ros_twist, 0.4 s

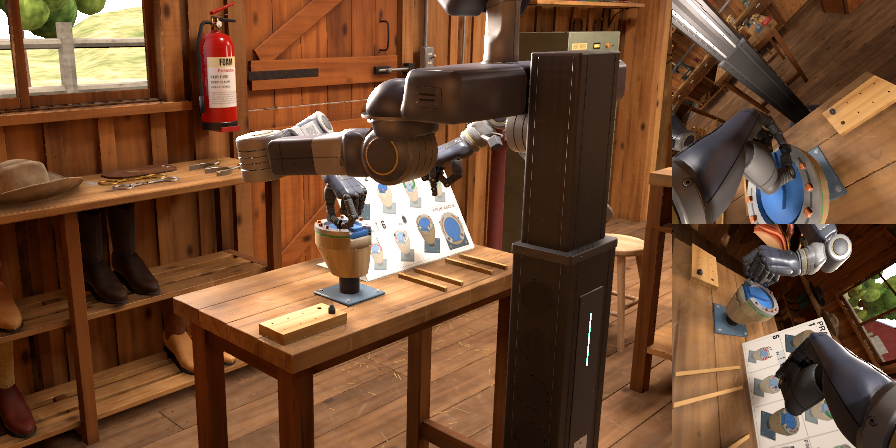R 369 -245 1018, 25 0 -97, 63 76 16, 0, tips 21 44 80, 17 48 125, 7 44 74, -10 40 66, -22 39 60. L 406 33 970, 0 0 -100, 100 -6 0, 5, tips 18 -32 106, 19 -59 109, 6 -45 62, -10 -43 56, -22 -42 51. Base. Camera -748 1137 1394, 71 -66 -25, -69 -73 -1

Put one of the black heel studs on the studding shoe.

right_twist: {linear: {x: 0.000, y: 0.000, z: 0.000}, angular: {x: 0.00, y: 0.00, z: 0.00}}
right_gripper: {position: 0.000}
right_thumb: {thumb_x: 0.000, thumb_y: 0.000, thumb_z: 0.000}
right_index: {index_x: 0.000, index_y: 0.000, index_z: 0.000}
right_middle: {middle_x: 0.000, middle_y: 0.000, middle_z: 0.000}
right_ring: {ring_x: 0.000, ring_y: 0.000, ring_z: 0.000}
right_little: {little_x: 0.000, little_y: 0.000, little_z: 0.000}
left_twist: {linear: {x: 0.005, y: -0.002, z: 0.001}, angular: {x: 0.00, y: -0.01, z: 1.35}}
left_gripper: {position: 0.014}
left_thumb: {thumb_x: 0.000, thumb_y: 0.007, thumb_z: 0.000}
left_index: {index_x: -0.003, index_y: -0.022, index_z: -0.002}
left_middle: {middle_x: 0.000, middle_y: 0.003, middle_z: 0.014}
left_ring: {ring_x: 0.001, ring_y: 0.001, ring_z: 0.012}
left_little: {little_x: -0.002, little_y: -0.001, little_z: 0.006}
cmd_vel: {linear: {x: 0.000, y: 0.000}, angular: {z: 0.000}}
